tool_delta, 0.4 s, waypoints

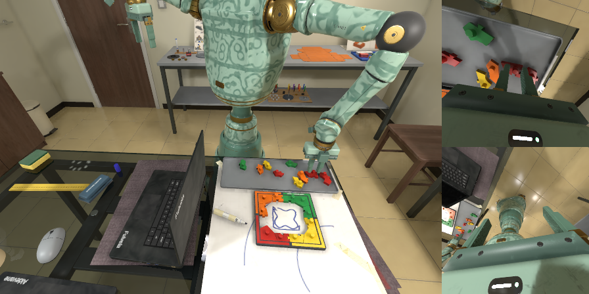R -289 183 873, 0 100 0, -65 0 76, 110. L 354 604 599, 0 100 0, 100 0 -10, 24. Base. Camera 1390, -2 63 78, 100 3 0

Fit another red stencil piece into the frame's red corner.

R500500500 L499500507500500501483 B500500500
